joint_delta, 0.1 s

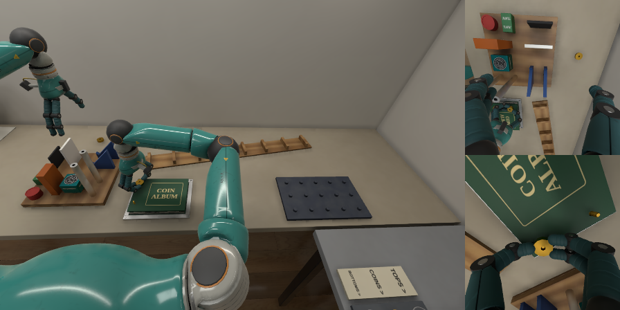R joints 117 34 -69 95 -88 96 118, 467 37 34, 0 0 -100, -85 53 0, 18, tips 0 -19 129, 12 16 129, -12 17 130. L joints 141 64 -92 63 -68 103 30, 608 261 219, 0 0 -100, 100 0 0, 126, tips 0 83 140, 12 -82 142, -12 -82 142. Torso joints 350. Base. Camera -32 -229 651, 72 -9 -68, -6 -100 6

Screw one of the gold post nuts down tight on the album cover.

R500501498501500498777485t500504498i500497499m500495499 L500500500499500500500499t500500500i500500500m500500500 B500500500
